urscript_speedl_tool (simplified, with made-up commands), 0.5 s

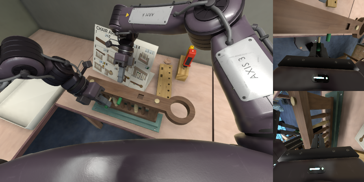R -76 441 327, -21 76 -61, 25 64 72, 2. L -123 433 199, 50 86 -8, 82 -50 -28, 13. Base. Camera 685, 0 86 51, 100 0 0

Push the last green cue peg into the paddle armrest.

right: speedl(in_tool([0.002, 0.000, 0.001, 0.00, 0.00, 0.00]), a=5)
right: rq_move(241)
left: speedl(in_tool([-0.001, -0.001, 0.000, 0.00, 0.00, 0.00]), a=5)
left: rq_move(254)
set_base([0.000, 0.000, 0.000])
